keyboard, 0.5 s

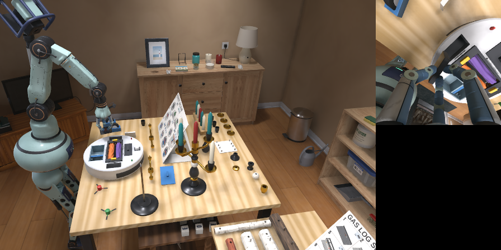R -495 925 1425, -1 100 0, 41 1 -91, 16, tips 0 -12 148, 15 11 148, -14 11 148. Base. Camera 1080, 1 53 85, 100 -2 0

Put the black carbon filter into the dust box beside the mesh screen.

> a6 s112 e9 x15
